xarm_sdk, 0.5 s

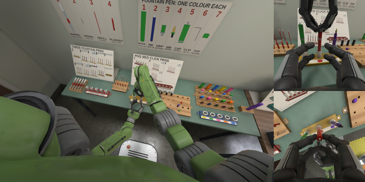R 506 76 124, 0 0 -100, -39 -92 0, 8, tips 19 -11 145, 18 13 145, -18 5 143, -18 -5 143. L 457 81 64, 99 -15 -2, -15 -99 0, 25, tips 18 20 147, 18 -21 146, -18 -20 146, -18 21 147. Base. Camera 99 16 839, 51 11 -86, 22 -98 0
right.set_servo_cartesian([506.5, 76.3, 123.6, 179.9, 0.1, -22.7])
right.set_gripper_position(54)
right.move_thumb(18.6, -11.1, 144.8)
right.move_index(18.4, 12.8, 145.5)
right.move_middle(-18.4, 5.0, 143.4)
right.move_ring(-18.4, -4.5, 143.1)
left.set_servo_cartesian([456.7, 80.5, 63.8, -179.4, -89.0, -9.1])
left.set_gripper_position(169)
left.move_thumb(18.2, 20.4, 146.9)
left.move_index(18.4, -20.6, 146.4)
left.move_middle(-18.4, -20.4, 146.5)
left.move_ring(-18.4, 20.5, 146.6)
base.move(0.0, 0.0, 0.0)

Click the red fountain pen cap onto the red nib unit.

right.set_servo_cartesian([506.0, 76.3, 124.6, 179.9, 0.1, -21.8])
right.set_gripper_position(118)
right.move_thumb(18.6, -16.7, 144.3)
right.move_index(18.4, 18.0, 145.1)
right.move_middle(-18.4, 10.3, 143.3)
right.move_ring(-18.4, -8.9, 143.0)
left.set_servo_cartesian([456.7, 80.5, 63.7, -177.5, -89.0, -11.0])
left.set_gripper_position(165)
left.move_index(18.4, -20.8, 146.3)
left.move_middle(-18.4, -20.3, 146.5)
left.move_ring(-18.4, 20.4, 146.7)
base.move(0.0, 0.1, 0.0)
